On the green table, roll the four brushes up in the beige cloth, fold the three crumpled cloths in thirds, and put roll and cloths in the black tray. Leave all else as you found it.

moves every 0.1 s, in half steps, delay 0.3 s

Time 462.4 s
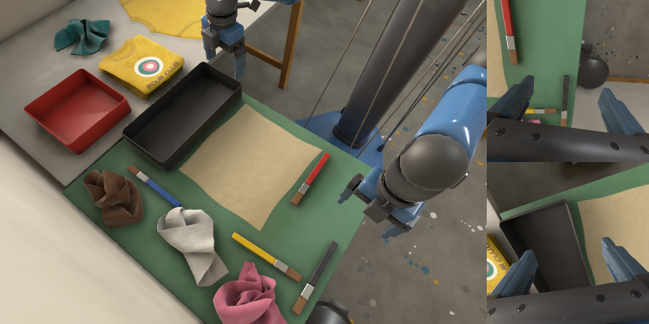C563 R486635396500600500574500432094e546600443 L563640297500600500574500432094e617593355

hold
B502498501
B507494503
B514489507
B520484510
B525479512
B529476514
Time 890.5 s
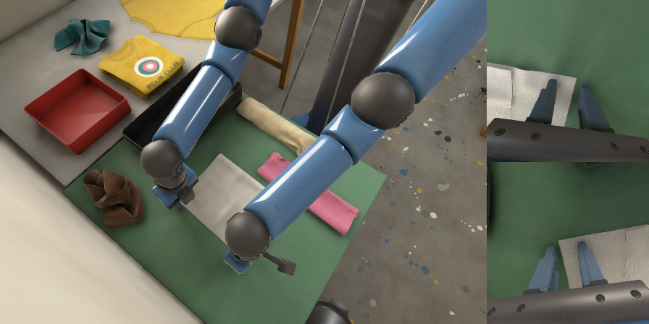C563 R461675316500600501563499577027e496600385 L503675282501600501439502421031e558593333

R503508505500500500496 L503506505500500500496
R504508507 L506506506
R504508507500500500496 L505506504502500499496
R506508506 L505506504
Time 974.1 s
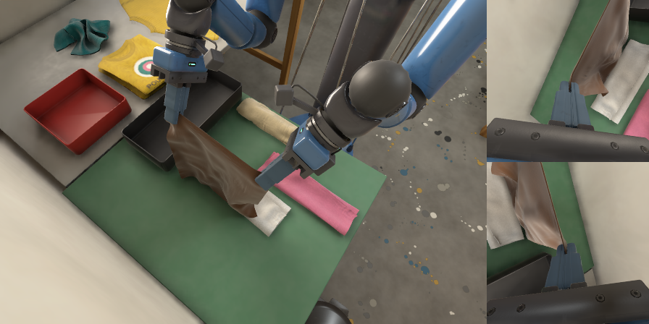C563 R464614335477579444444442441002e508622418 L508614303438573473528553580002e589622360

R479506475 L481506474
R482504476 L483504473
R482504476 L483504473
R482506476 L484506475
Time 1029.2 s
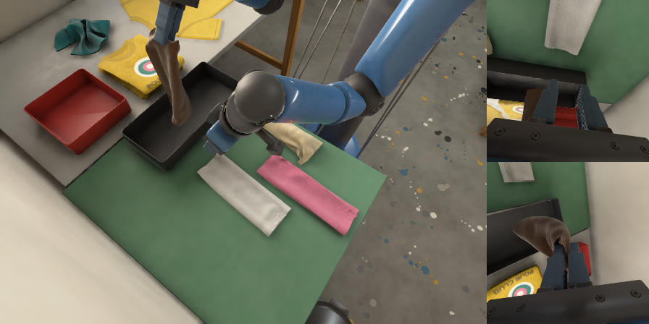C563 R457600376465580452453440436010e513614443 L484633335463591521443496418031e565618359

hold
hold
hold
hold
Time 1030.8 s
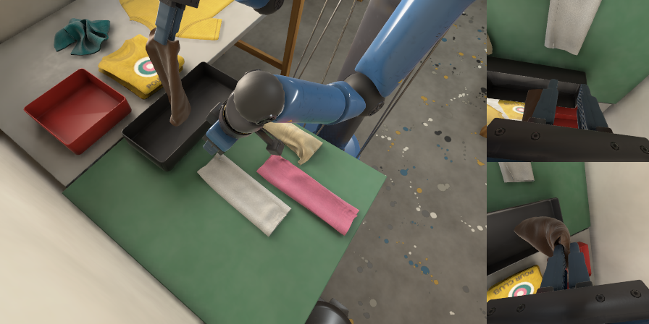C563 R457600376464580452453440436010e513614443 L484633335463591521443496418031e565618359

R461506443
R463506447
R468508455
R476510467
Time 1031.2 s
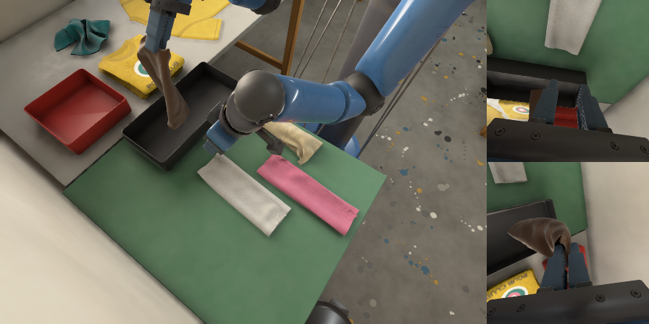C563 R452601369465580452453440435010e510611438 L484633335463591521443496418031e565618359

R484512477
R489518483
R492524487
R494528491
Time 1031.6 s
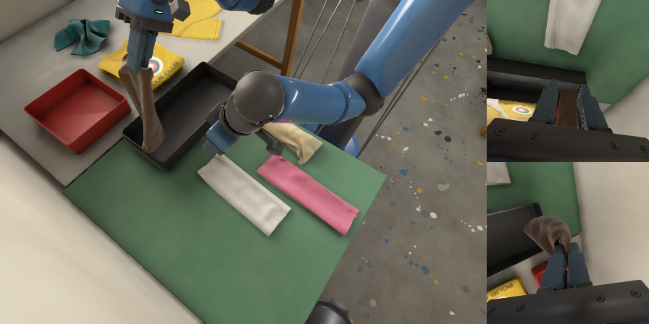C563 R444604358465580452453440435010e506607433 L483633335463591521443496418031e565618359

R494530494
R496528495
R500524500
R504522505
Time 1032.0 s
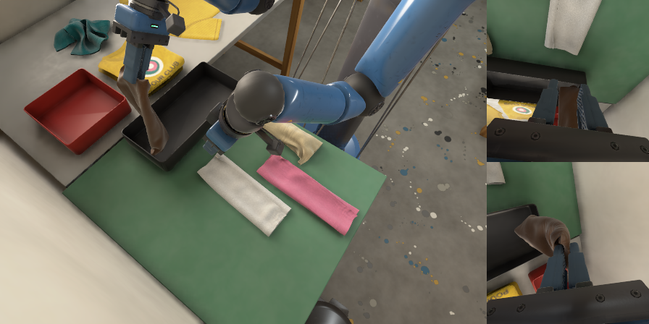C563 R442608356465580452453440435010e506608433 L484633335463591521443496418031e565618359

R508522510
R510520514
R510516514
R511512517
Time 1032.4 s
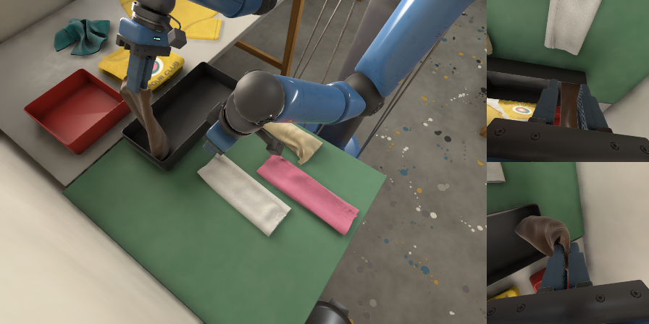C563 R442615356464580452453440436010e509610436 L484633335463591521443496418031e565618359

R512508518
R516506520
R517504521
R518506524501500498500
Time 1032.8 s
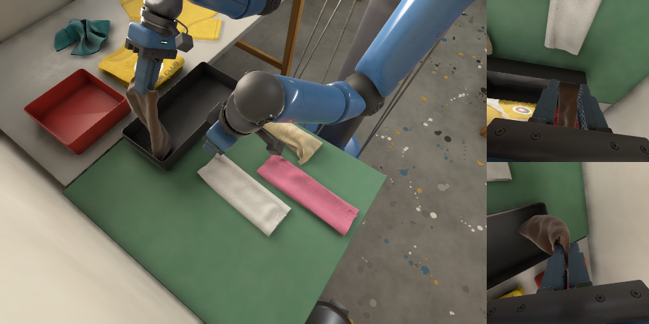C563 R444618359464580451453440436010e511612439 L484633335463591521443496418031e565618359

R518506524
R516508523503500499500
R517512521504500498500
R517516521
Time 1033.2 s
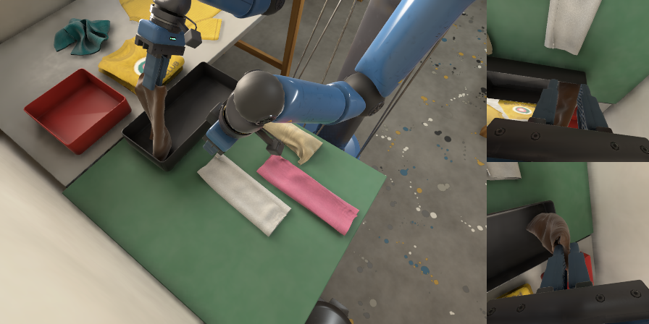C563 R448620363465580452453440436010e514614442 L484633335463591521443496418031e565618359

R518520524502500497500
R519522525504500498500
R519526525504500498500
R519528525504500498500
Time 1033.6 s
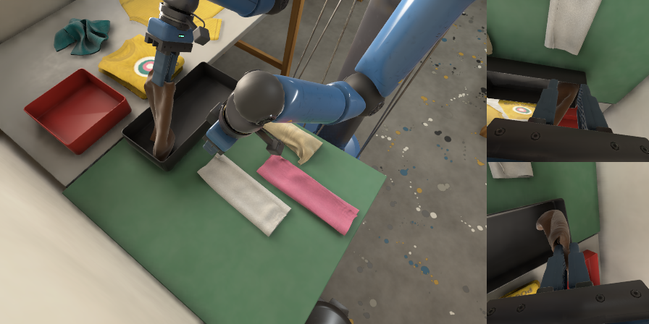C563 R451622368466581453452442434010e518616446 L484633335463591521443496418031e565618359

R518528524504500498500
R518530524504500498500
R518530524504500498500
R517528521504500498500
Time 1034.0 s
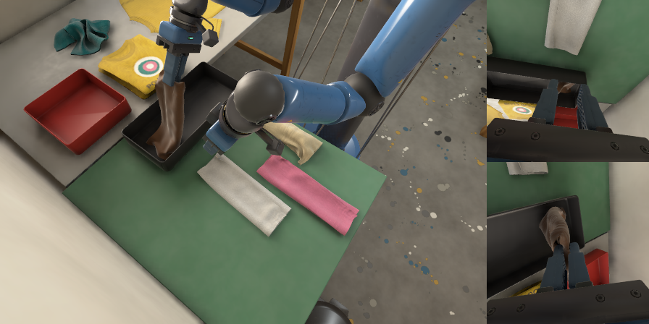C563 R456628374467583455451444433010e522618451 L484633335463591521443496418031e565618359

R516528520502500497500
R512524518502500497500
R512522515504500498500
R509516511
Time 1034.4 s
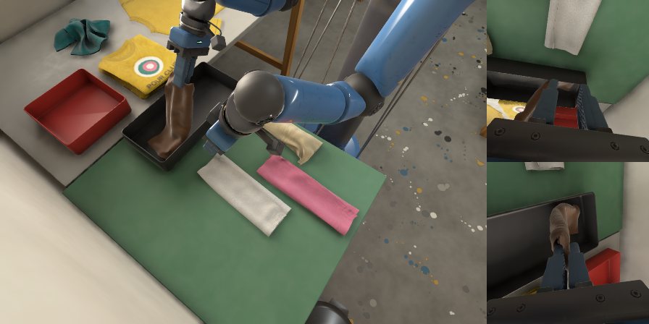C563 R459635379469585458450447431010e527620456 L484633335463591521443496418031e565618359

R506514509
hold
R502502501501500498500
hold
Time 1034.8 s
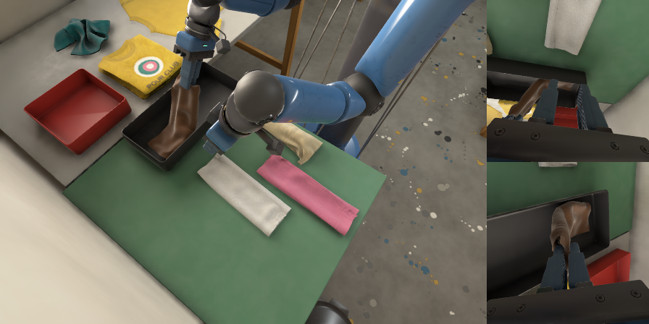C563 R462639382470586459449450430010e530621460 L484633335463591521443496418031e565618359

hold
hold
hold
R504504505 L491500499497506501500
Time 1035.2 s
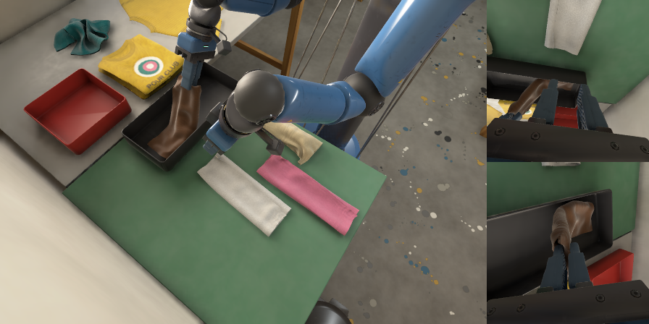C563 R462641383471587460449450430010e530621460 L484633335463591521443496418031e565618359

R508510510 L483500496493512500500
R510516514503500499500 L479502496490518501500
R511520517504500498500 L474502495488520499500
R514522519504500498500 L470502494487522498500
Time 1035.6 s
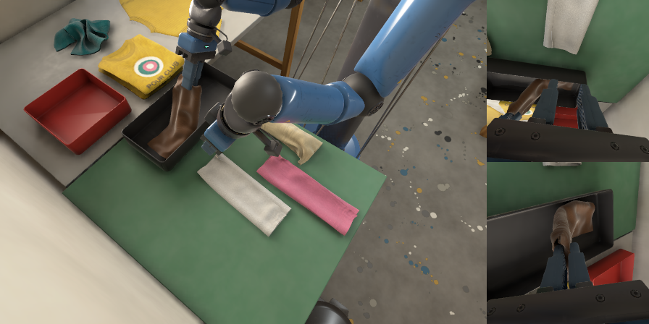C563 R463641383471587460449450430010e530621460 L482633334464591521440494420031e564618359

R516524520504500498500 L467502495486526500500
R516524520504500498500 L467504495486528500500
R516524520505500496500 L466504497486528500500
R514526522505500496500 L467504499487528498500
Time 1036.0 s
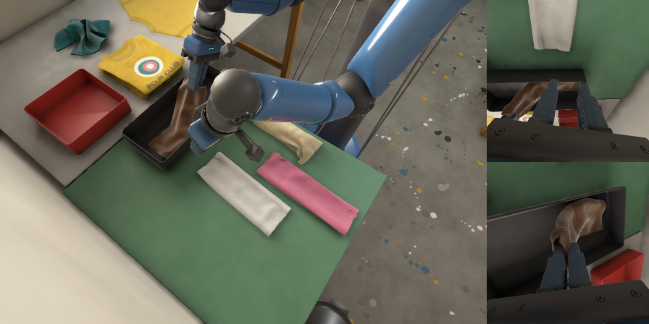C563 R466646387472588462448453429010e533621464 L476634333467593518428488432031e558616357

R514526522505500496500 L467504499487528498500
R516524520 L469504503488528499500
R515522517504500498500 L472504506488528499500
R513522516505500496500 L474506509488528499500
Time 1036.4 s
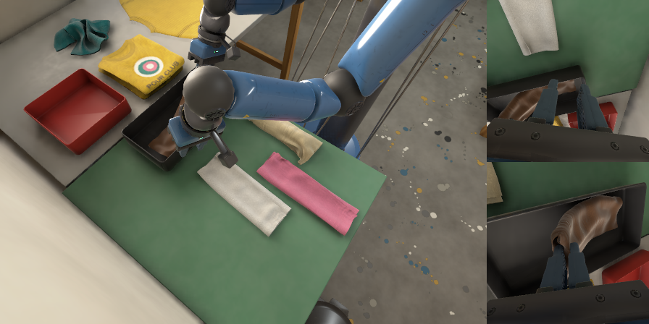C563 R469651392474590465447456427010e537622467 L469635333472595515415482451031e551613356

R513524516505500496500 L476508511489528498500
R512524518505500496500 L473510511491530499500
R512524518506500494500 L471512514492532497500
R513526516506500494500 L471512514492532497500
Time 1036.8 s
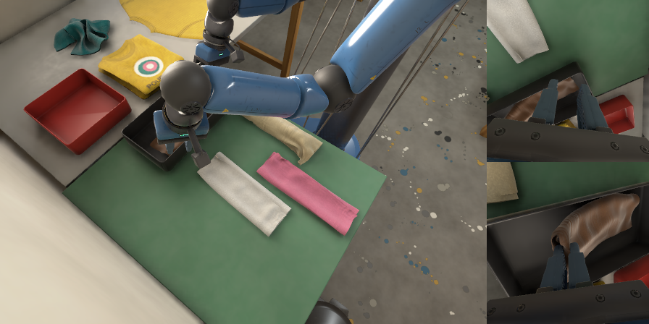C563 R472657395476592468446460426010e539622470 L463636334476596512406480472031e545610355

R513526516505500496500 L472512517495532497500
R513522516505500496500 L473512516495532497500
R512520515507500497500 L473512516497530498500
R511520512507500497500 L477512513497526498500
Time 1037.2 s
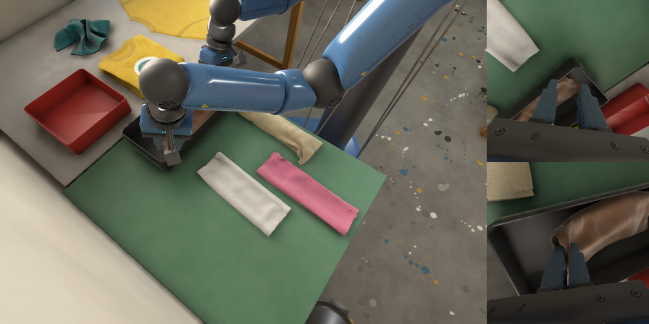C563 R475663399480594472444465425010e541622472 L456639337481597512402481497031e540607356

R509518511505500496500 L481510511497524498500
R508512510503500495500 L484508509498518499500
R506508506 L490506508500514500500
R503504502 L495504504
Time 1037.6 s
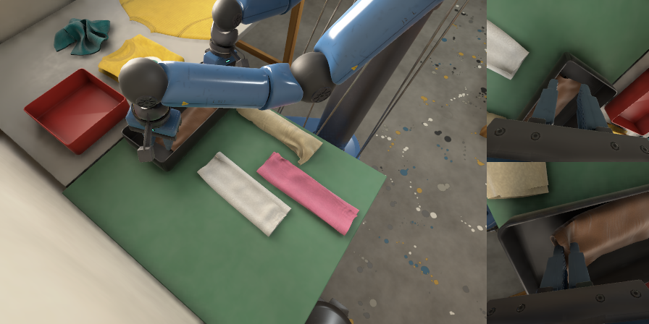C563 R477667402482595476443470423010e543622473 L451642340486598513403484519031e533603356

R502502501 L499500502
hold
hold
R501506498508498496500
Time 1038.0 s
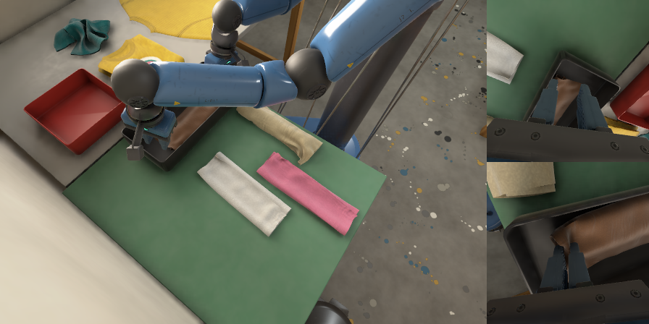C563 R478669403484596477443472423010e543622474 L448643342488598514405484528031e531601356

R499514497516498491500 L500498500498500499500
R498516496517500489500
R499512497514500490500
R500506500510500492500
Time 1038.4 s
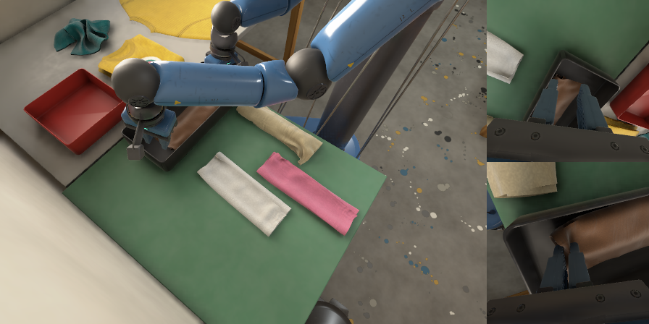C563 R478670403486597481443476421010e542622473 L449643342488598513405484527031e531601356

R502502501505500496504 L500500500501500498503
R502500504
R502500504501500498513 L499500502500500500506
R502500504 L498500503
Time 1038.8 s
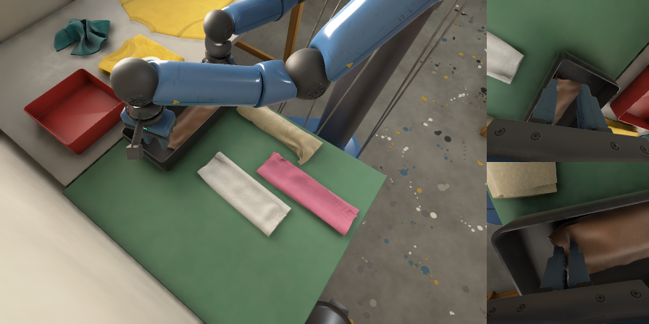C563 R478672403492599490442487420010e537622467 L448643342489598513405485528031e530601356

R502498504503500499511 L498500503500502500503
R504500505 L496502502
R503498502501500498500 L496502502499502502504
R505498503501500498500
